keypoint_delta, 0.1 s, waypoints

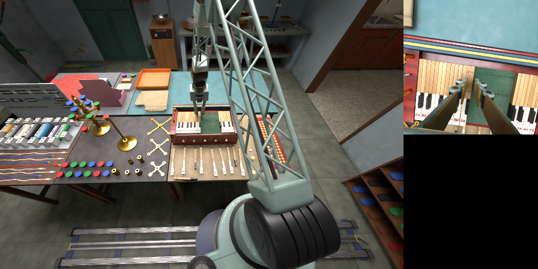R -16 828 793, 0 100 0, 100 0 3, 22. Base. Camera 1000, 0 81 59, 100 0 0

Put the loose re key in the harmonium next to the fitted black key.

R500493500500500500500500500 B500500500
